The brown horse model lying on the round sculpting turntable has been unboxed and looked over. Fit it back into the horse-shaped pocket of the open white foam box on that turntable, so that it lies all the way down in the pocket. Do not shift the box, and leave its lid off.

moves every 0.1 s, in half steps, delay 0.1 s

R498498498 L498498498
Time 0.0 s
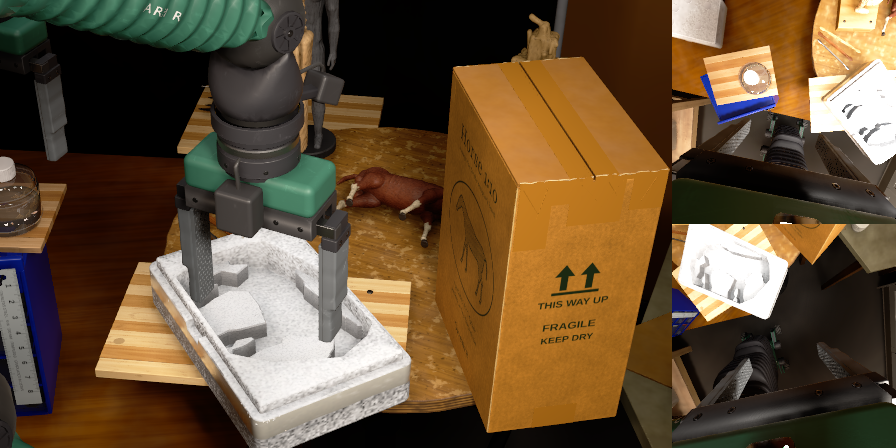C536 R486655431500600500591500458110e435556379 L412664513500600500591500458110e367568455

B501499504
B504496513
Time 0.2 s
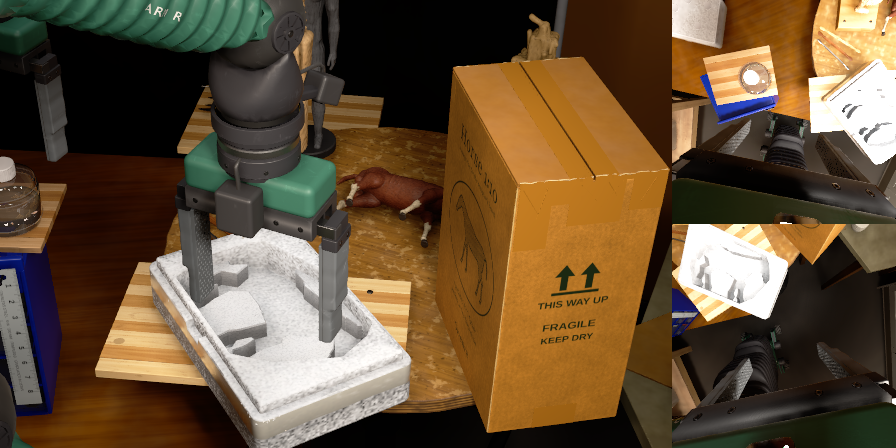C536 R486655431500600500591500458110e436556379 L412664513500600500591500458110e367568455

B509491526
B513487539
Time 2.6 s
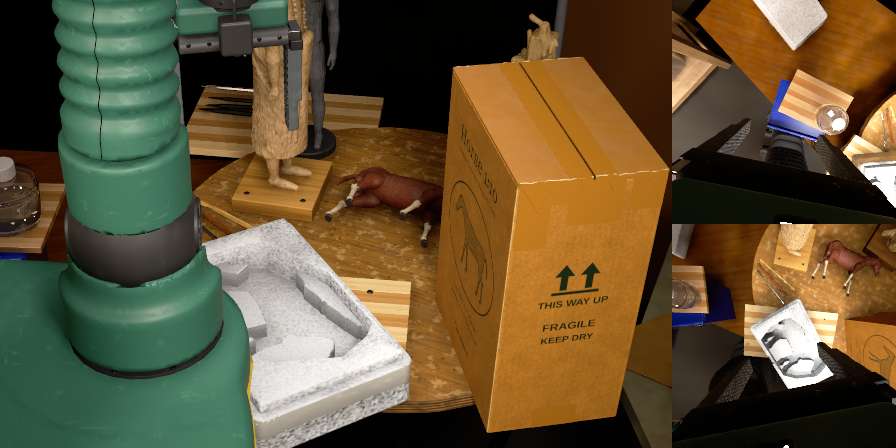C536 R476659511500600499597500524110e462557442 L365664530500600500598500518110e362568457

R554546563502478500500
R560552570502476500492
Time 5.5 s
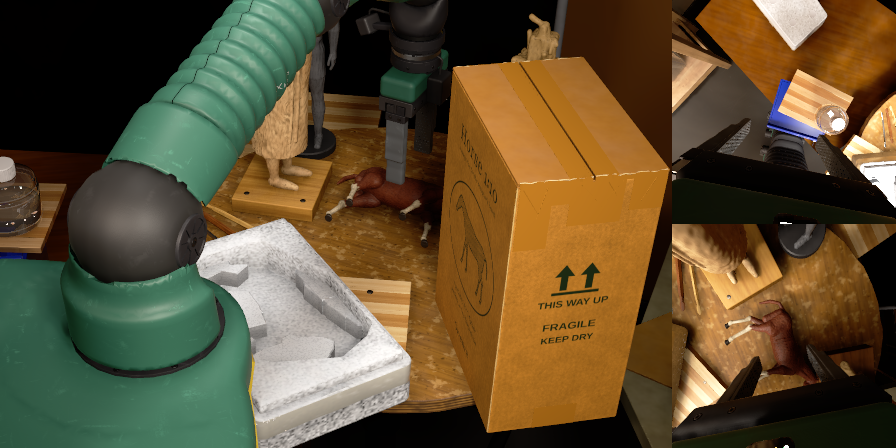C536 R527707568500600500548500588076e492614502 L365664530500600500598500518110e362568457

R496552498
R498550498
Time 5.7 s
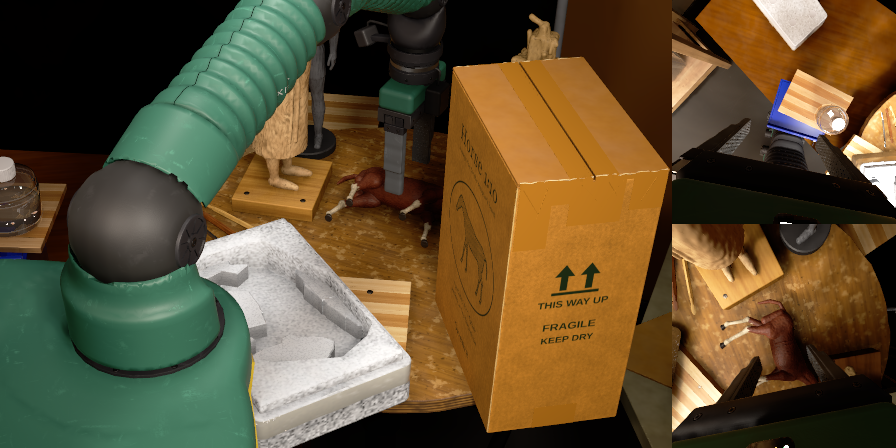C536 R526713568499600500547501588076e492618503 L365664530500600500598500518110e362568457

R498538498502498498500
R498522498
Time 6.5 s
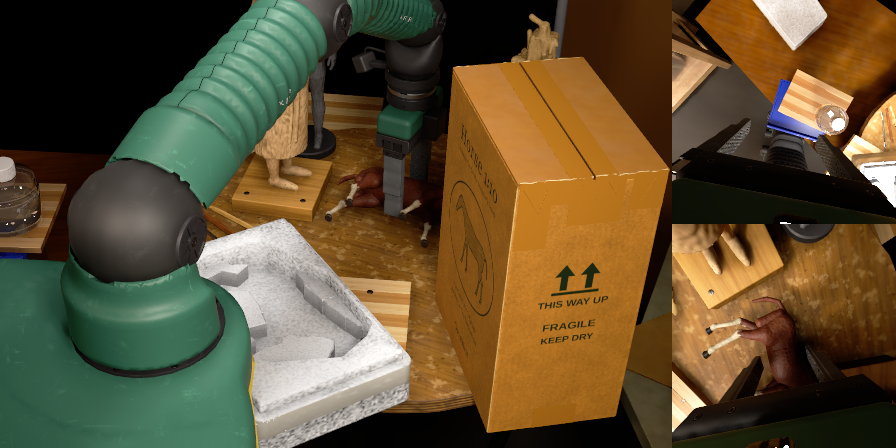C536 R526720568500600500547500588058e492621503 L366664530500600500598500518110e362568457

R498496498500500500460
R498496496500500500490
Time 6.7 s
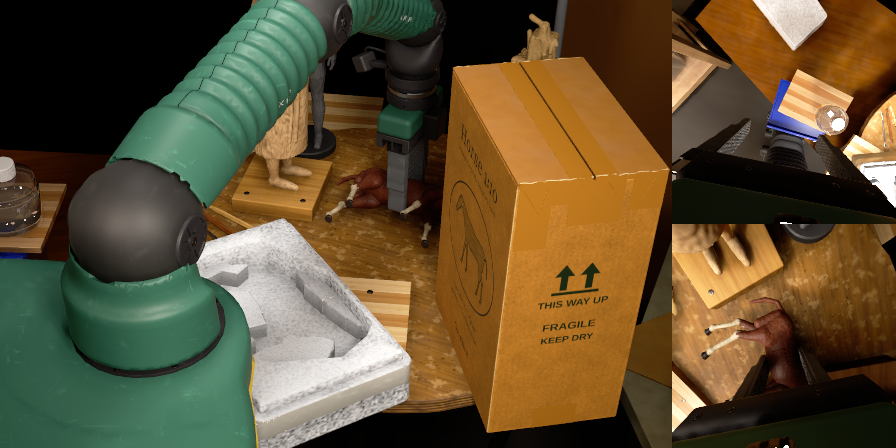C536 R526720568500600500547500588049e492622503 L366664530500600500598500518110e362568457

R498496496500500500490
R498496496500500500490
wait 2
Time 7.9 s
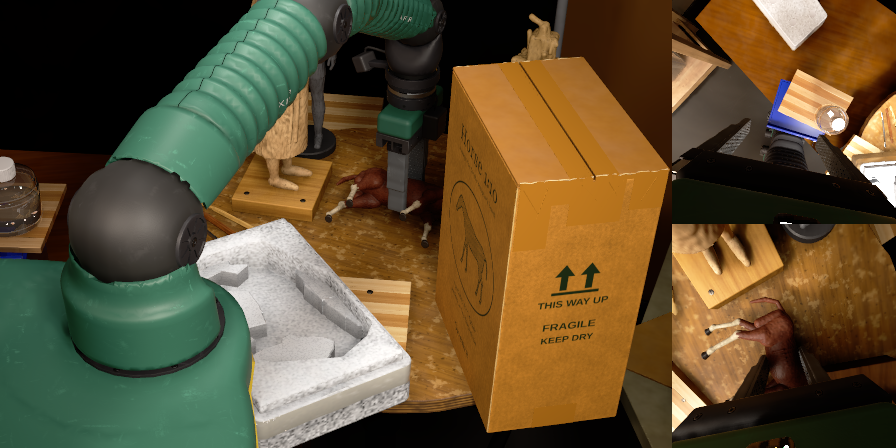C536 R526720568500600500547500588049e492621503 L366664530500600500598500518110e362568457

hold
R498486494
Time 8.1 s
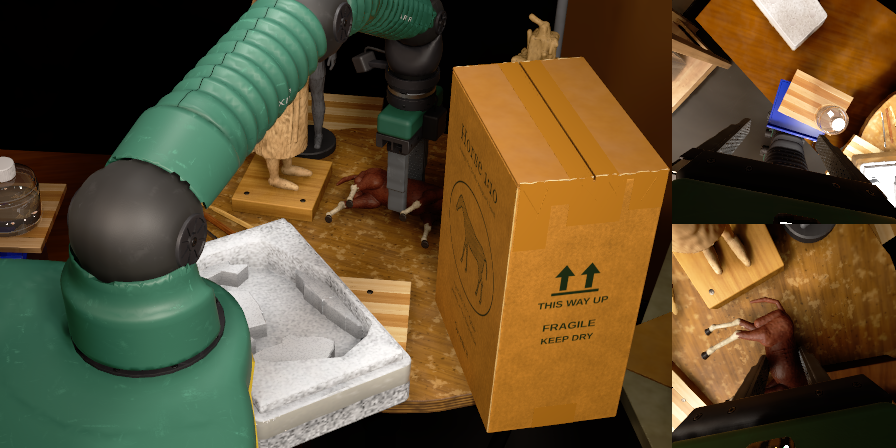C536 R526720568500600500547500588049e492621503 L366664530500600500598500518110e362568457

R496474492
R495456490
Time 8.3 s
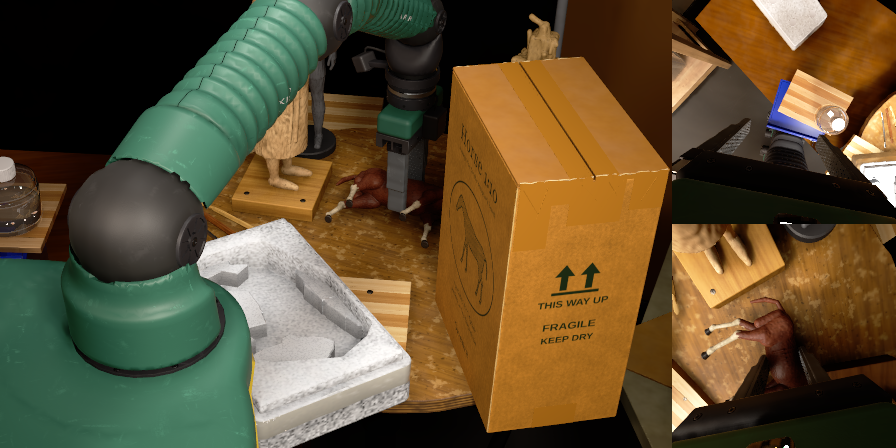C536 R526718568500600500547500588049e492619503 L366664531500600500598500518110e362568457

R493442488
R493426486
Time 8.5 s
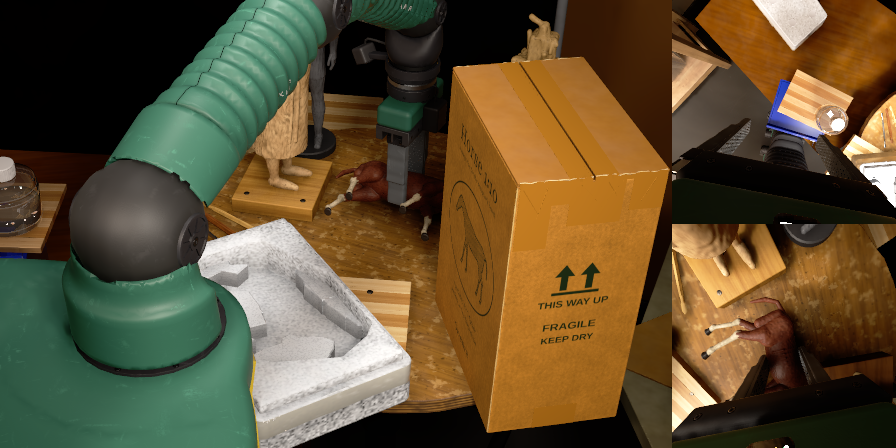C536 R526713567500600500547500588049e492614502 L366664531500600500598500518110e362568457

R491420487
R493428488
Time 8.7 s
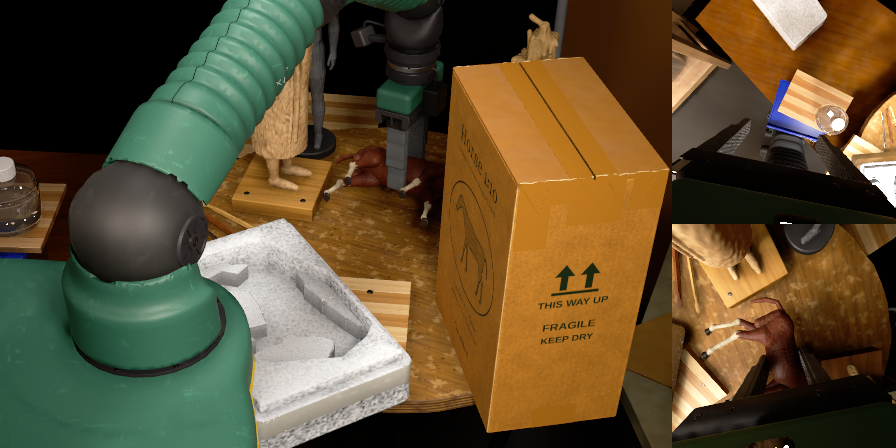C536 R525705566500600500547500588049e491608500 L366664530500600500598500518110e362568457

R495444490
R496468492
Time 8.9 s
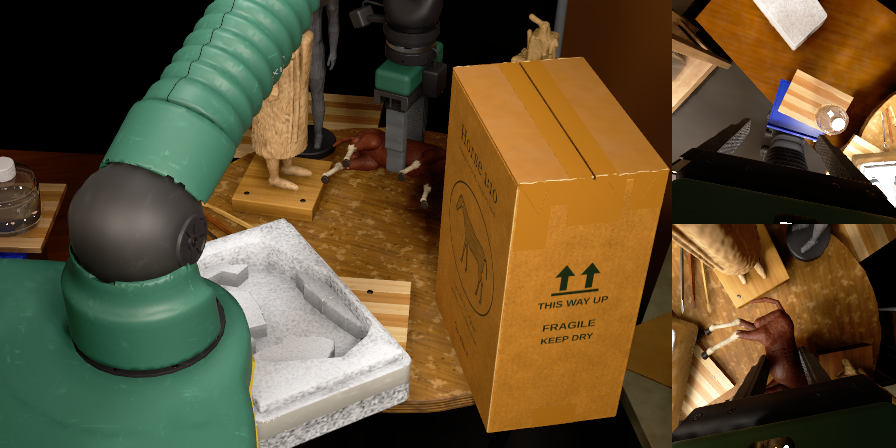C536 R525700565500600500547500588049e490605499 L365664530500600500598500518110e362568457

R498484496
hold
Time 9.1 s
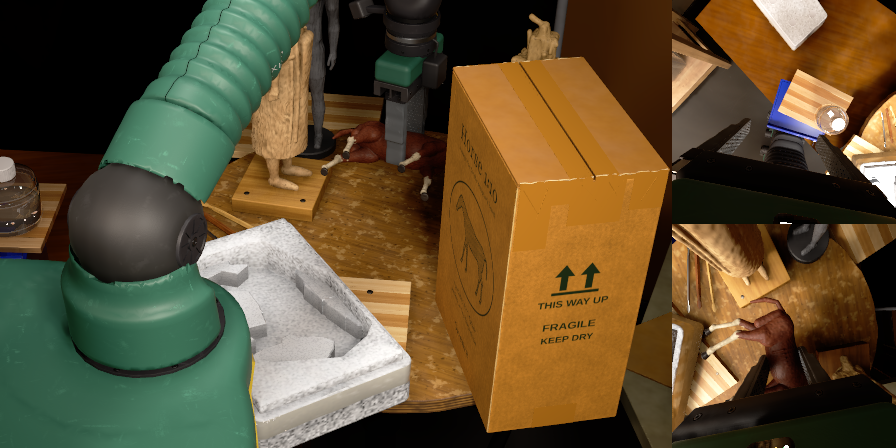C536 R525699565500600500547500588049e490604499 L366664530500600500598500518110e362568457

hold
hold
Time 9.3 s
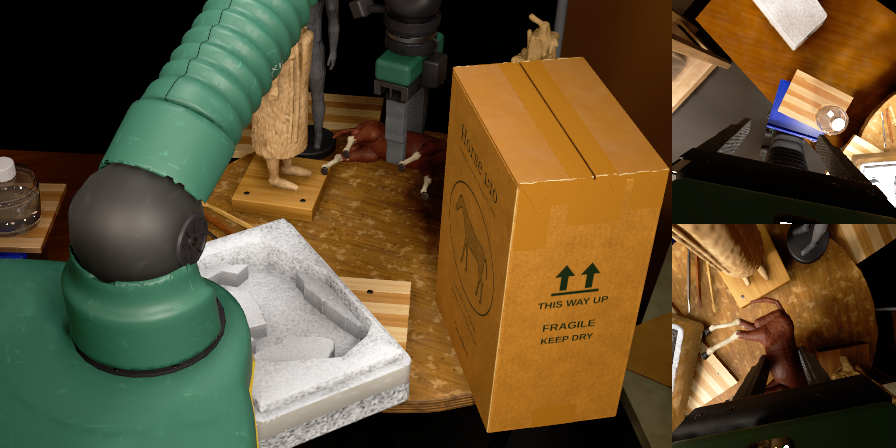C536 R525699565500600500547500588049e490604499 L366664531500600500598500518110e362568457

R495490486500494500500
R492486472500486500500
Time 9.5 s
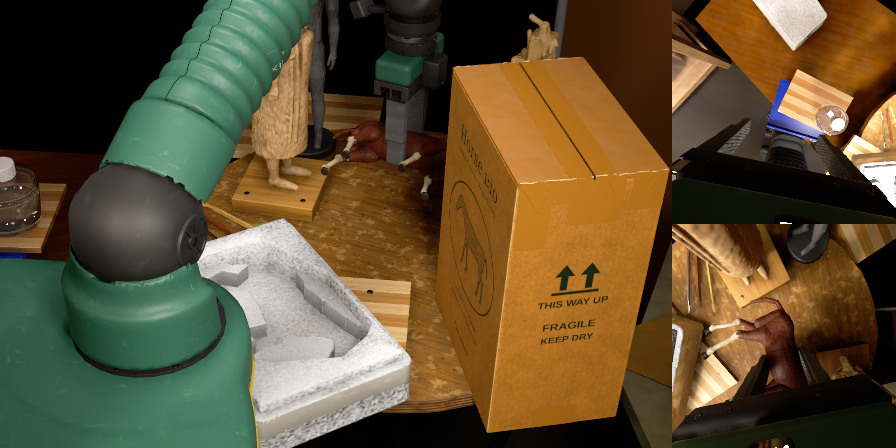C536 R525699564500600500545500589049e490603499 L366664531500600500598500518110e362568457

R479478455502478500500
R465472444500474500500
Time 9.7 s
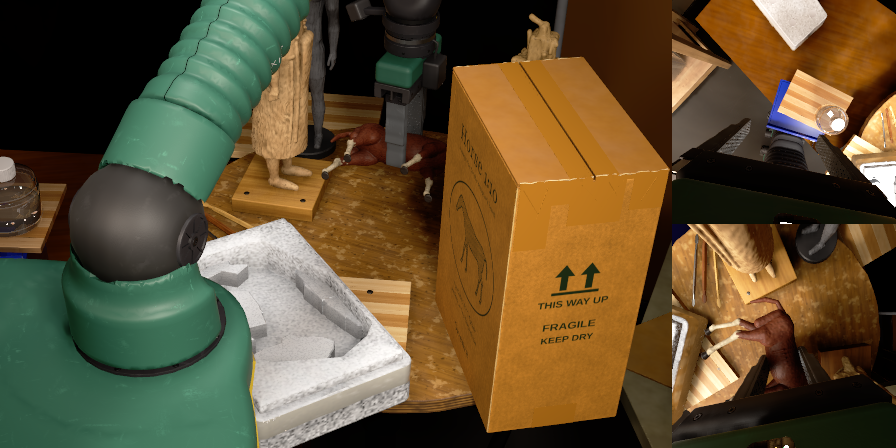C536 R523697561500600500539500592049e489598496 L366664531500600500598500518110e362568457

R440470436500482500500
R420474435500496500500
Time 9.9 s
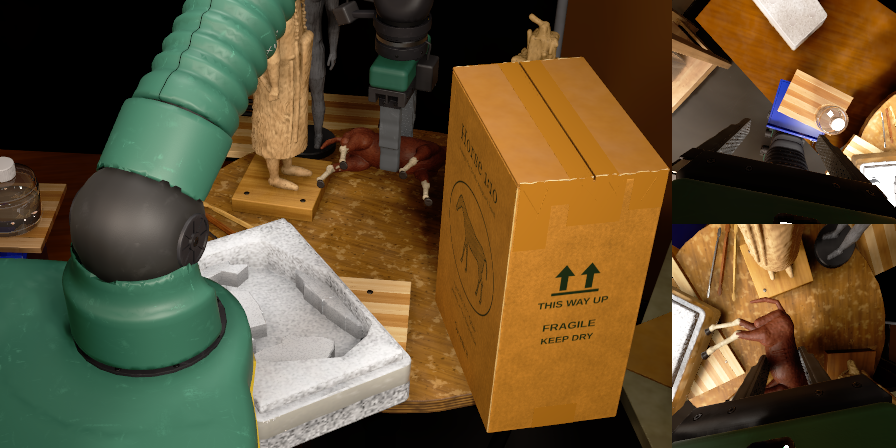C536 R518695554500600501531499595049e486589492 L366664530500600500598500518110e362568457

R410480433498514500500
R412484433498526500500
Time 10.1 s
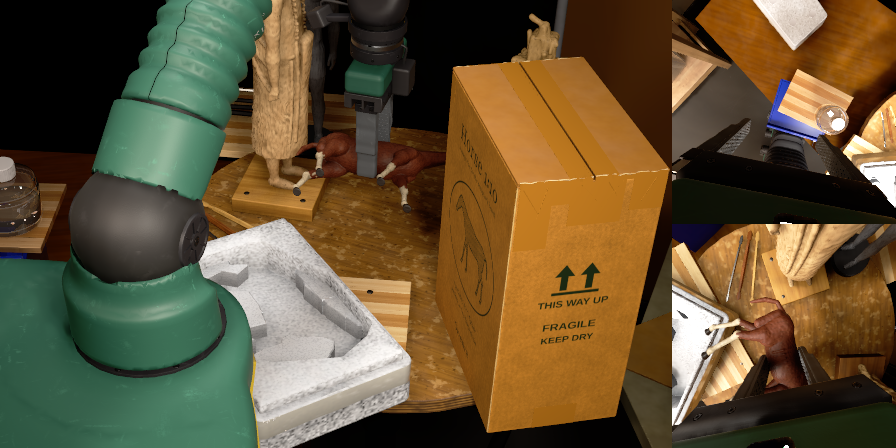C536 R509693548501600501535499594049e481582487 L366664530500600500598500518110e362568457

R422488435498534502500
R436492434498538502500
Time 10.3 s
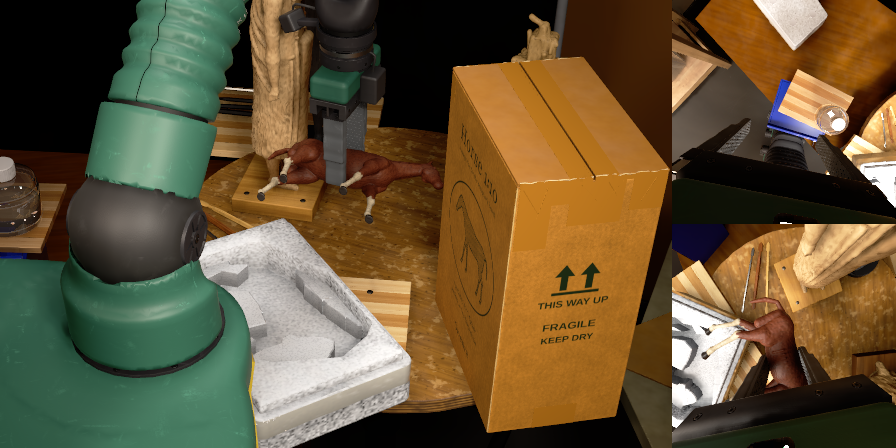C536 R501693541500600501546499589049e476576483 L365664530500600500598500518110e362568457

R448496431498538500500
R456498429500538500500e464470470
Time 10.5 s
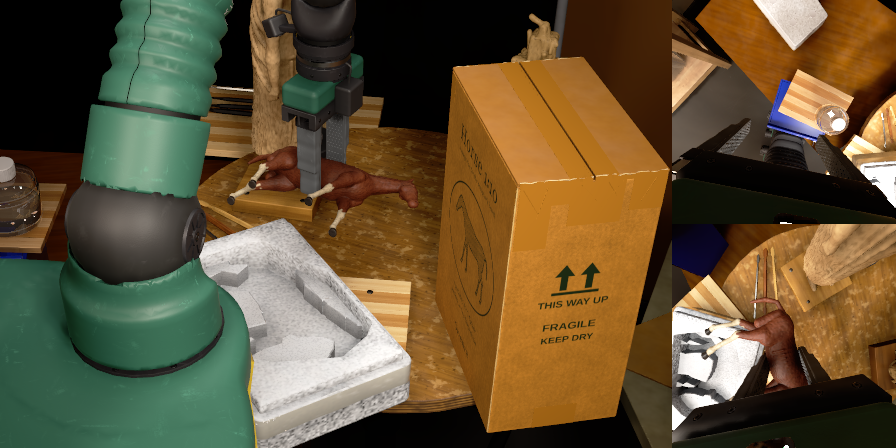C536 R495693534500600500558499582049e473572479 L365664530500600500598500518110e362568457

R463498424500538500500
R469496420498538500500
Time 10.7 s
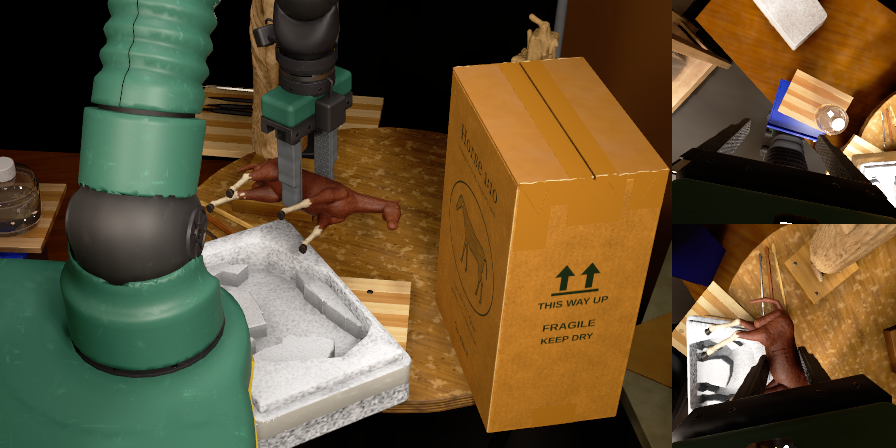C536 R492693527500600501568499573049e469569475 L366664531500600500598500518110e362568457

R475498411498536500500
R480498407498536502500
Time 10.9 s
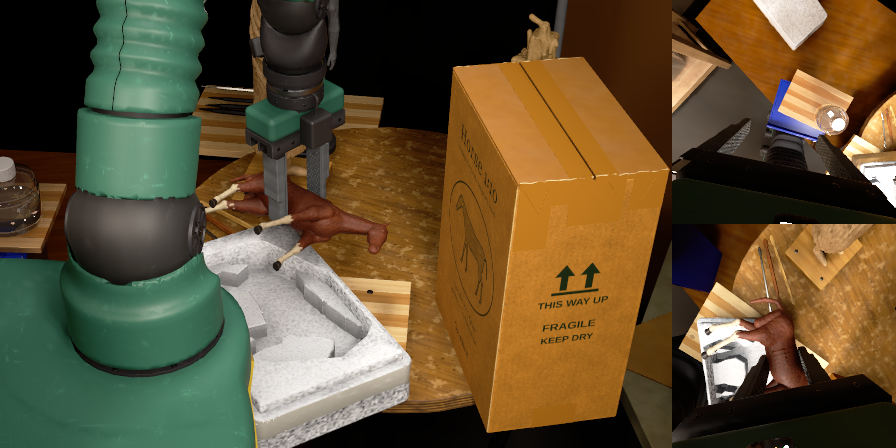C536 R489693518501600500577499563049e467566471 L365664530500600500598500518110e362568457

R487498411500532502500
R491498420498528500500
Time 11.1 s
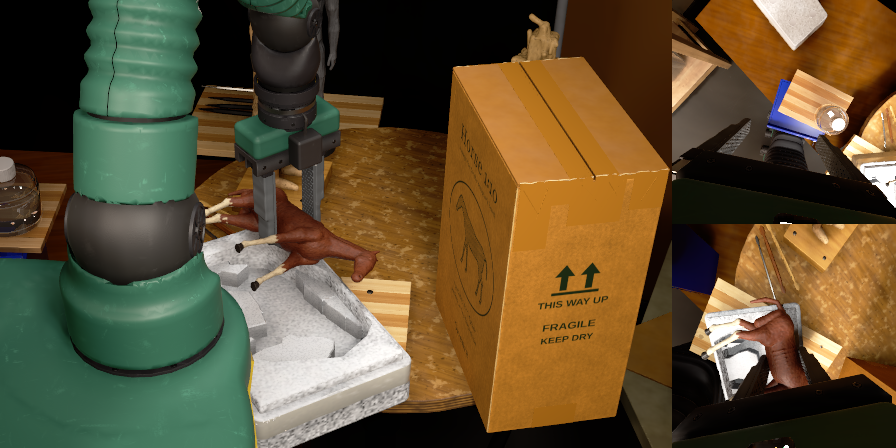C536 R488694509500600501585500553049e466563465 L366664530500600500598500518110e362568457

R494498436498522500500
R497496452498516500500
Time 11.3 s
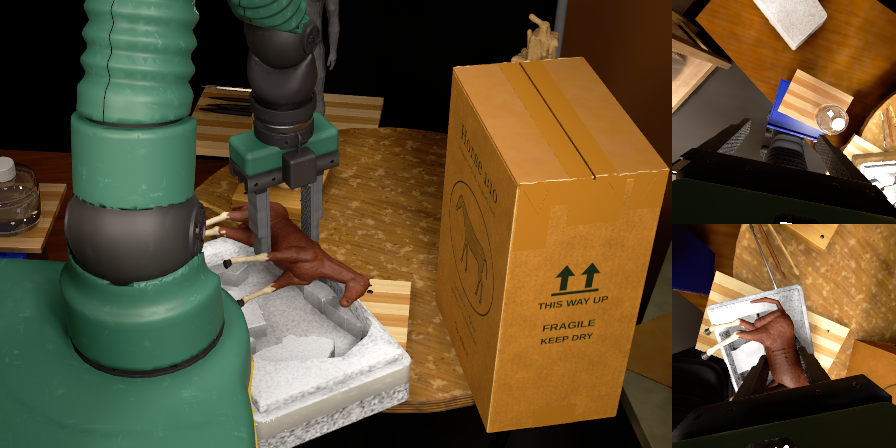C536 R487694502500600500589500546049e466562462 L366664530500600500598500518110e362568457

R498496472
hold
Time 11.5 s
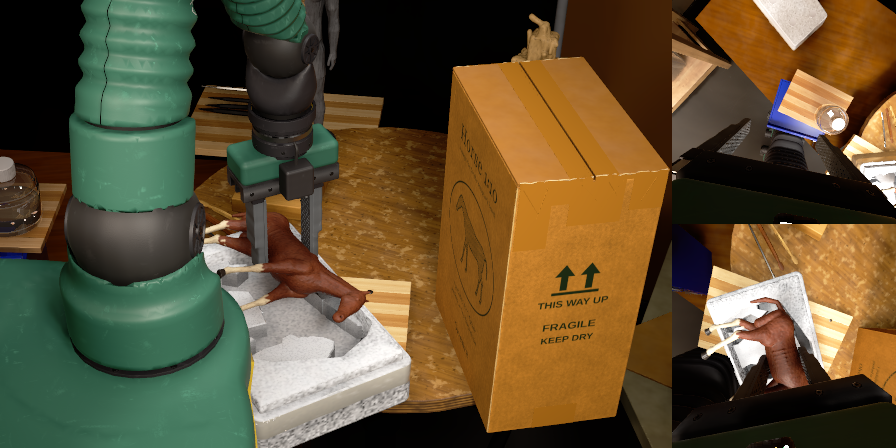C536 R487694499500600500590500543049e466561460 L366664530500600500598500518110e362568457

hold
hold
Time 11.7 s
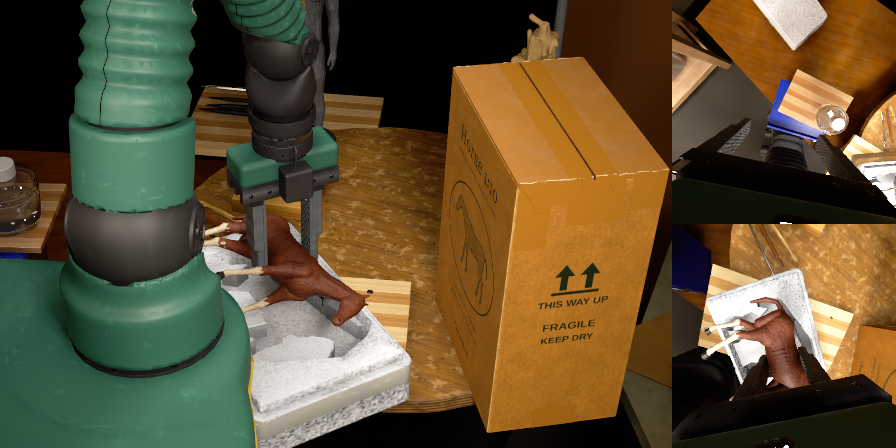C536 R487694499500600500590500543049e466561460 L366664530500600500598500518110e362568457

R498494498
R498496498
R498504500
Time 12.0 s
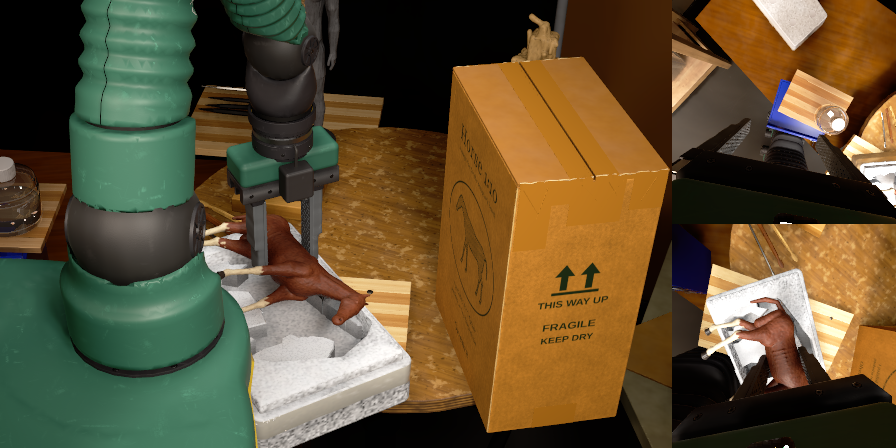C536 R487694499500600500590500543049e466561460 L366664530500600500598500518110e362568457

R500516500
R500526500
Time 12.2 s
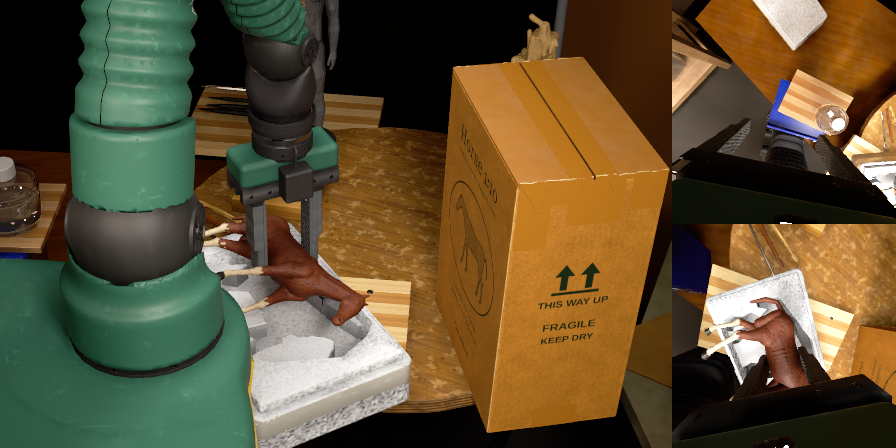C536 R487695499500600500590500543049e466562462 L366664530500600500598500518110e362568457

R498532498
R498532498
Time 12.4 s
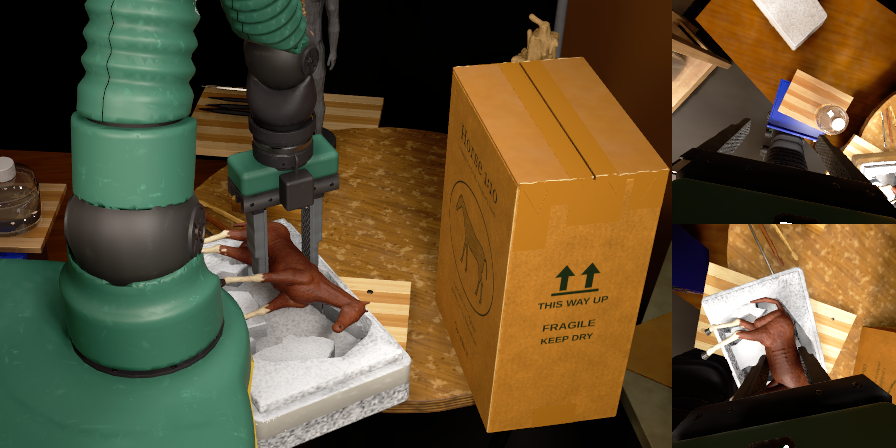C536 R487699500500600500590500543049e468564466 L366664530500600500598500518110e362568457

R498528498
R500524496
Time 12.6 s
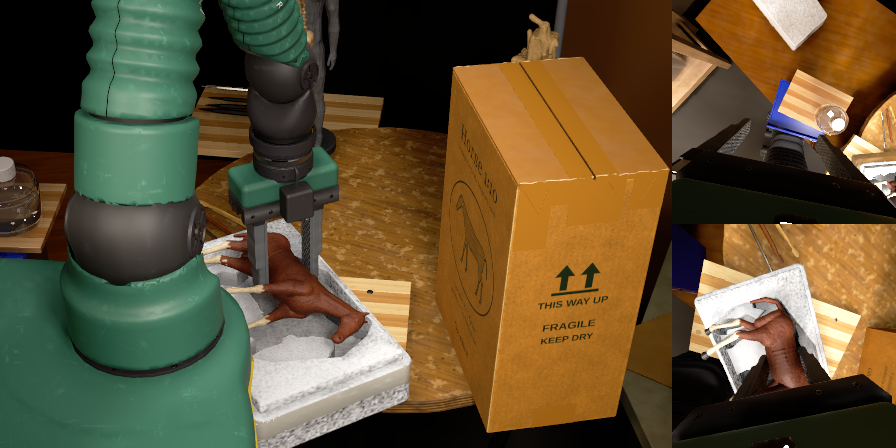C536 R487703500500600500590500543049e469566470 L366664531500600500598500518110e362568457

R500518496
R498512496
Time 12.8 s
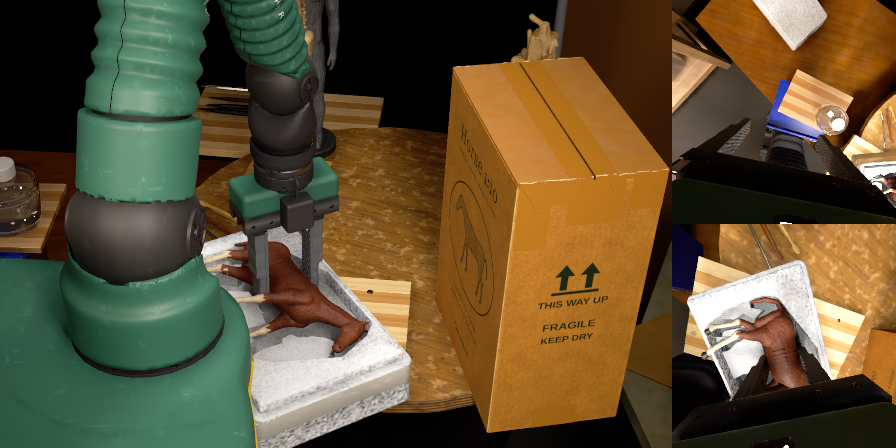C536 R487706500500600500590500543049e470567472 L366664530500600500598500518110e362568457

R498508498
hold
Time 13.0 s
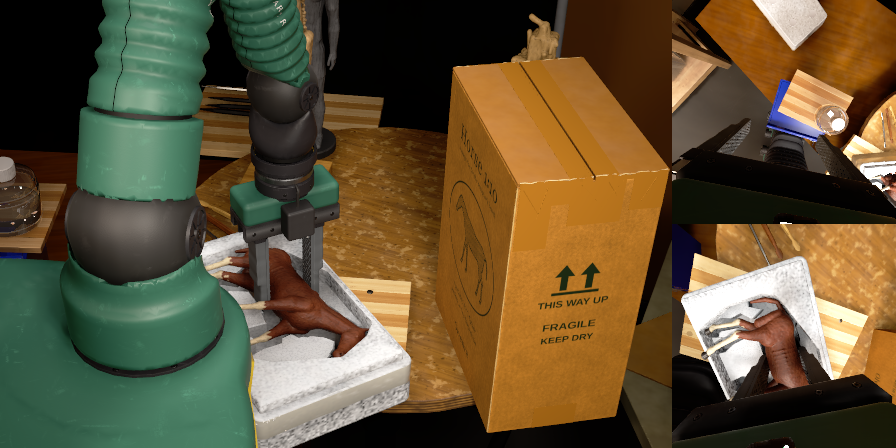C536 R487708500500600500590500543049e471568473 L366664530500600500598500518110e362568457

hold
hold
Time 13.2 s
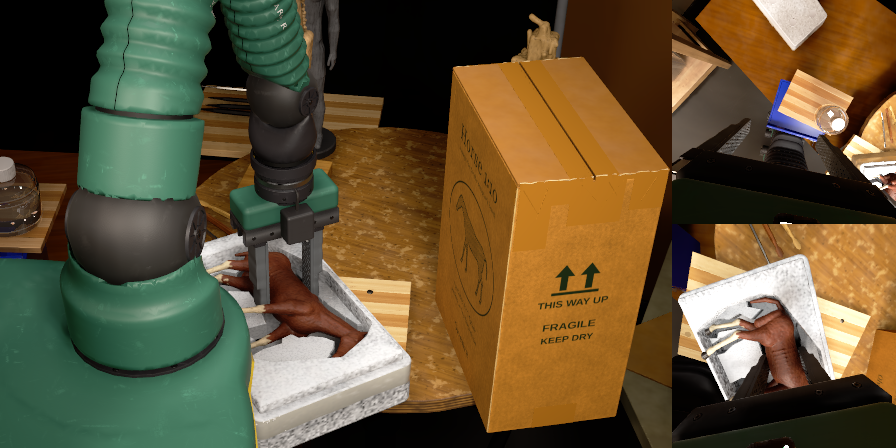C536 R487708500500600500590500543049e471568473 L366664530500600500598500518110e362568457

R498496498500500500512
hold
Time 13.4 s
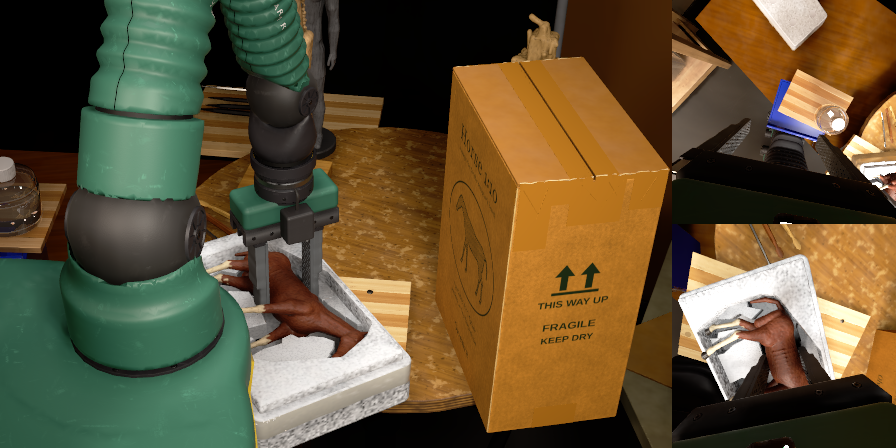C536 R487708500500600500590500543049e471568473 L366664530500600500598500518110e362568457

hold
hold
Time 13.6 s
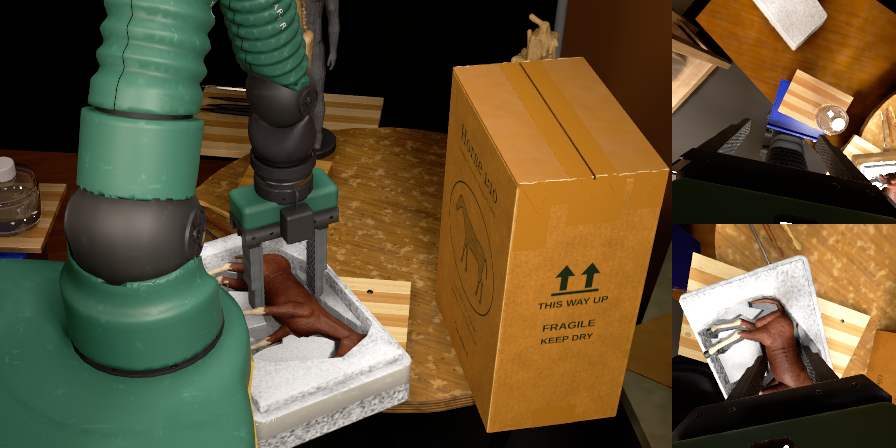C536 R487708500500600500590500543061e471568473 L365664530500600500598500518110e362568457

R500496496
R500482496
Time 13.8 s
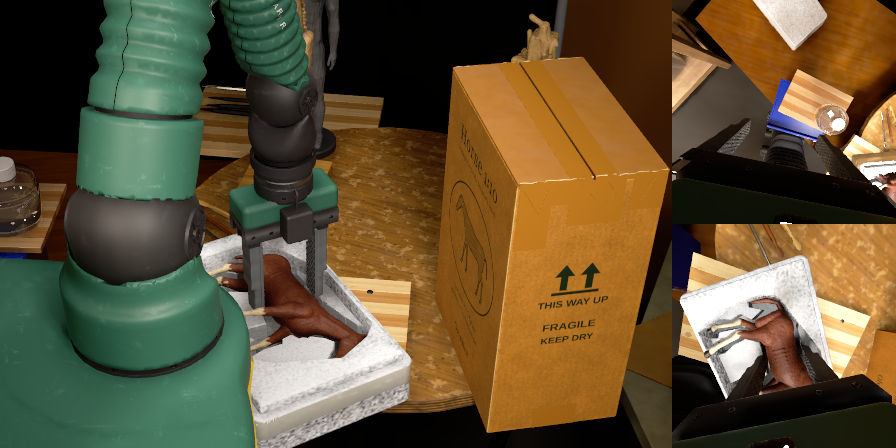C536 R487708500500600500590500543061e471568473 L365664530500600500598500518110e362568457

R500464496
R498440496
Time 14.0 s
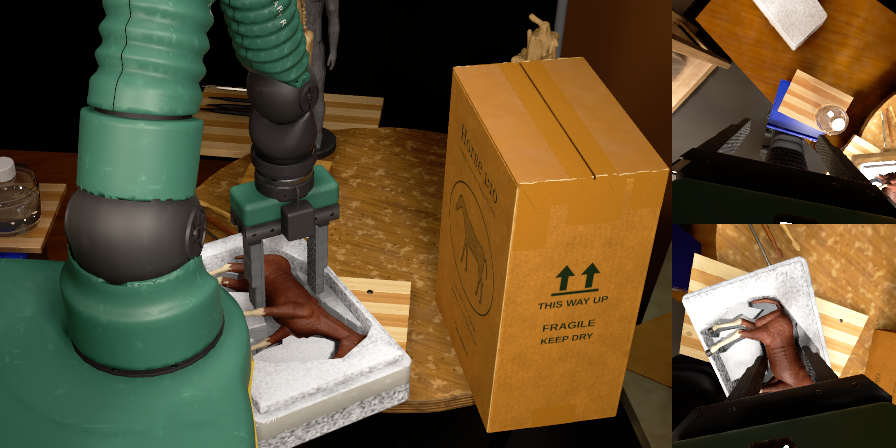C536 R487705500500600500590500543061e470566470 L366664531500600500598500518110e362568457

R498422496500500498540
R498408498500500498540
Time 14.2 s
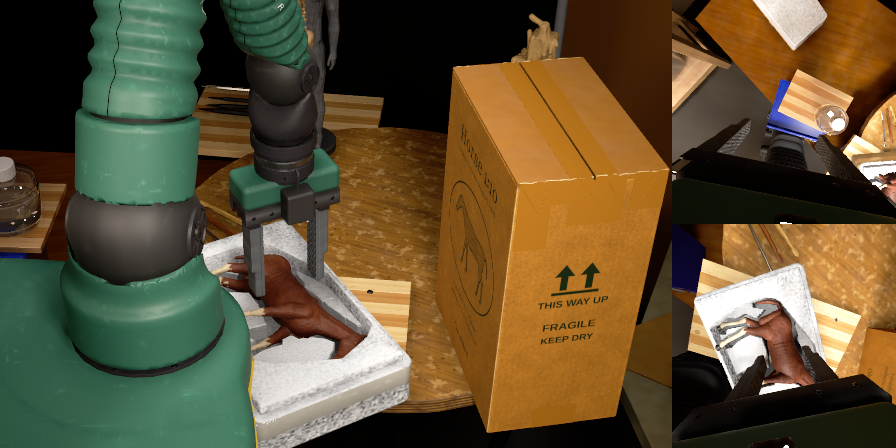C536 R487697500500600500590500543061e467562463 L366664530500600500598500518110e362568457

R498404498500500500540
R500416496500500500535
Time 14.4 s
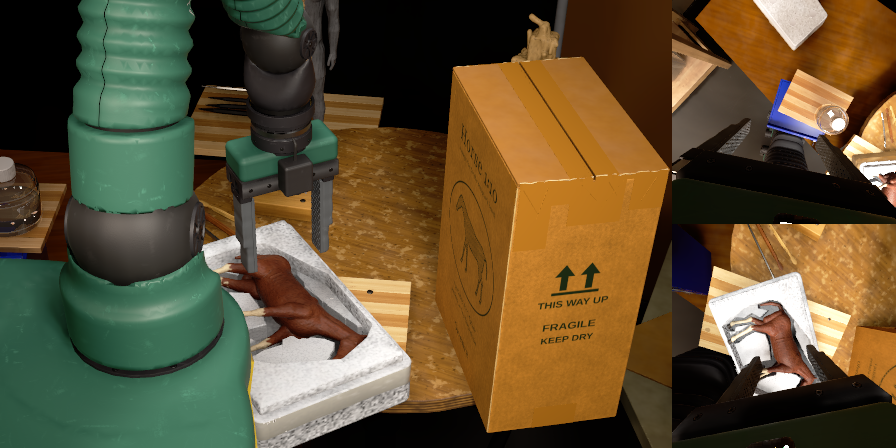C536 R487688500500600500590499543089e465559454 L365664530500600500598500518110e362568457

R500436496
R500464498
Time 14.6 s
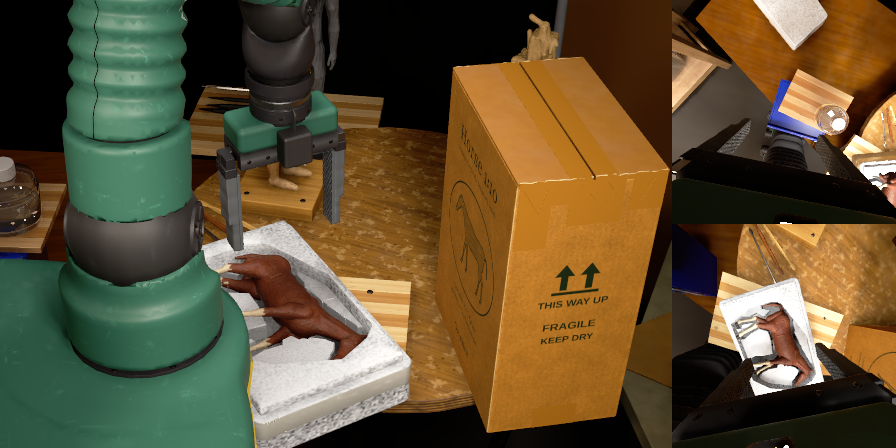C536 R487681499501600501590499543110e464558448 L365664530500600500598500518110e362568457

hold
hold
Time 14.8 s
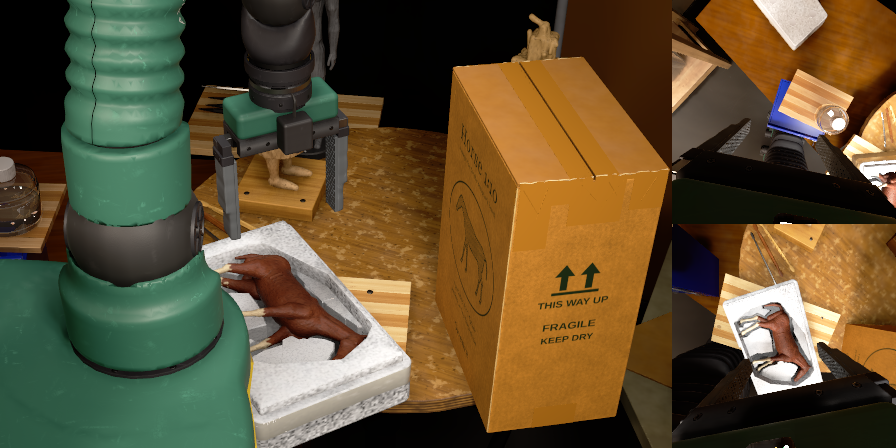C536 R487679499501600500590499543110e464557447 L365664530500600500598500518110e362568457

hold
hold
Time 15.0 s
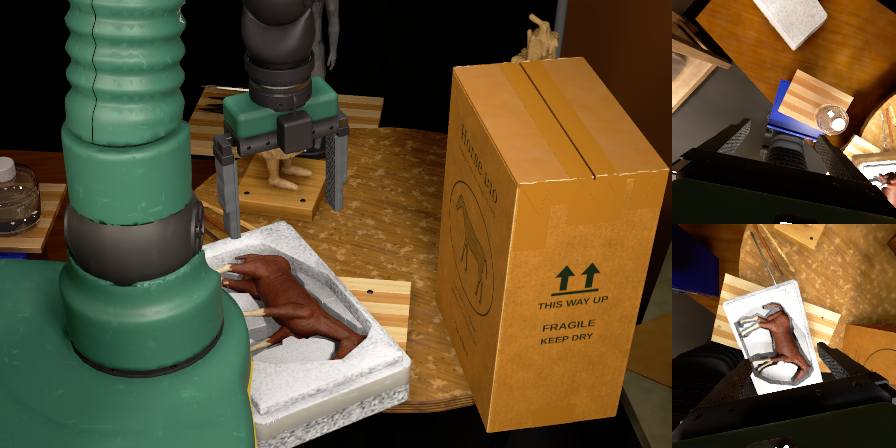C536 R487680499501600500590499543110e464557447 L365664531500600500598500518110e362568457

hold
hold
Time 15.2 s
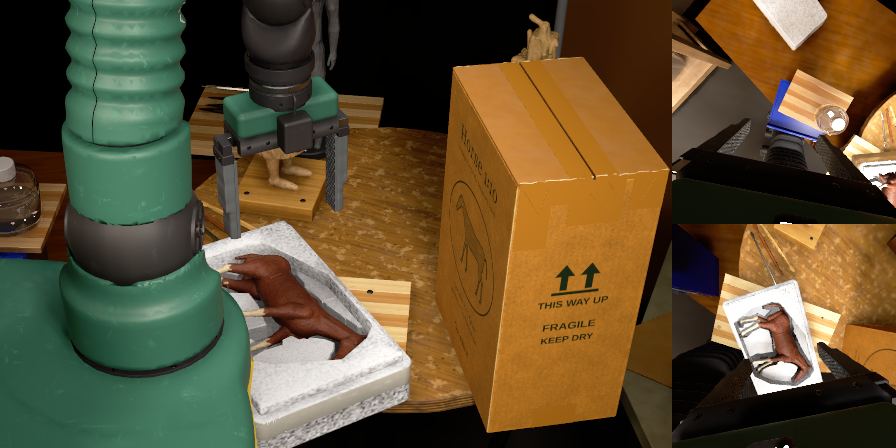C536 R487680499501600500590499543110e464557447 L365664530500600500598500518110e362568457

hold
R500498500
hold
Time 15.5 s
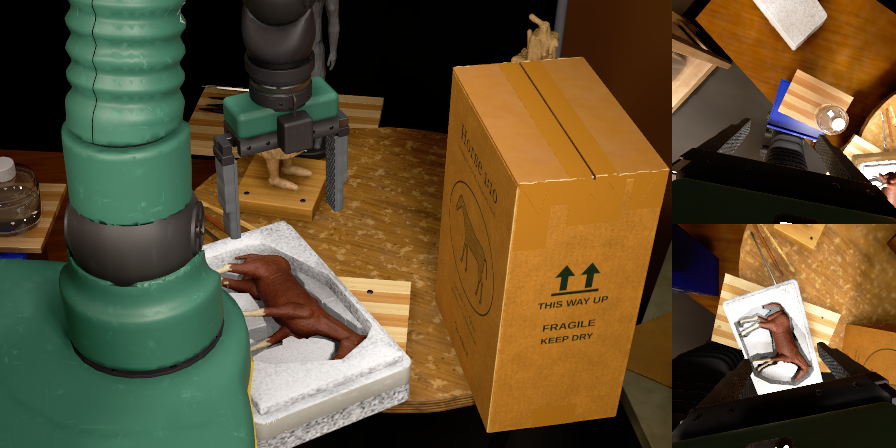C536 R487680499501600500590499543110e464557447 L365664530500600500598500518110e362568457

hold
hold
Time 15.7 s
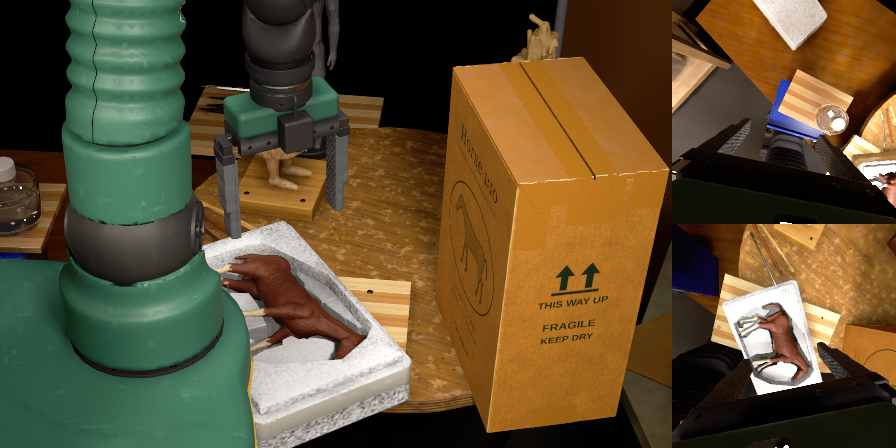C536 R487680500501600500590499543110e464557447 L365664530500600500598500518110e362568457

hold
hold
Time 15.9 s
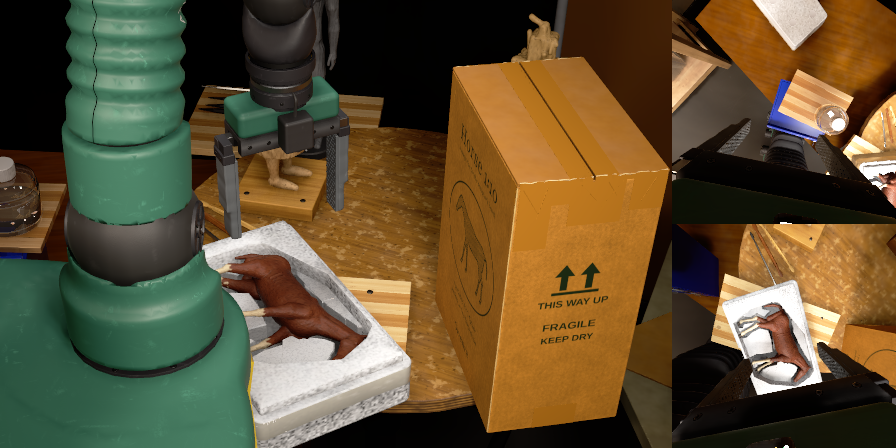C536 R487680500501600500590499543110e464557447 L365664530500600500598500518110e362568457

hold
hold
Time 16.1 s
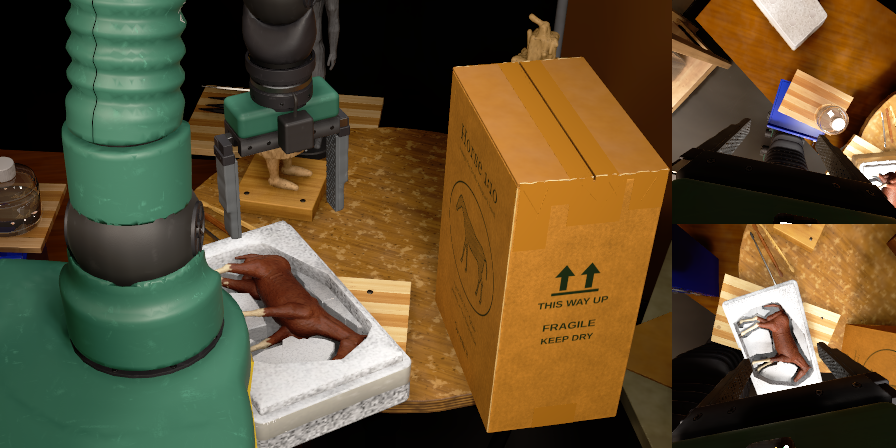C536 R487680500501600500590499543110e464557447 L365664530500600500598500518110e362568457

hold
hold
